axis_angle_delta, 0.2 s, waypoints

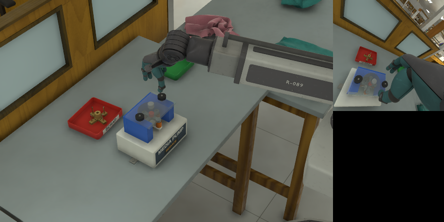R 655 161 281, 0 0 -100, 92 -39 0, 59, tips 15 10 122, 24 84 123, 6 85 123, -9 32 79, -18 32 70. Base. Camera -128 1194 1337, 43 -60 -67, -82 -57 -2

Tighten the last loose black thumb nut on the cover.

position: -0.2 -0.8 -0.1; rotation: -0.02 -0.01 1.00 3.0; gripper: 6.0; thumb: 0.0 0.0 0.0; index: 0.0 0.0 0.0; middle: 0.0 0.0 0.0; ring: 0.0 0.0 -0.1; little: 0.0 0.0 0.1
base: 0.0 0.0 0.0
